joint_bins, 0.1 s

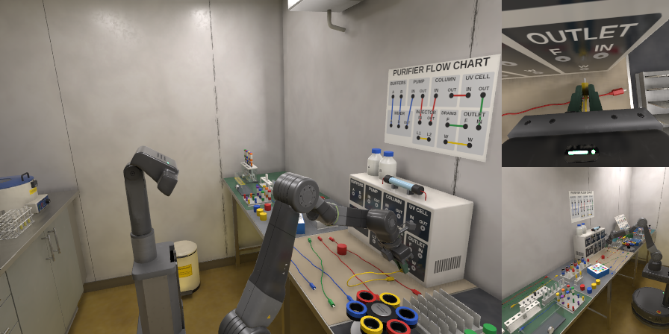R joints -17 33 77 -11 44 23, 679 85 56, 46 -1 -89, -1 -100 0, 11. Torso joints 306. Base. Camera -92 -683 683, 26 94 -23, 96 -28 -4

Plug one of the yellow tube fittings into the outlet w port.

128 130 125 128 129 127 0 128 128 128 128
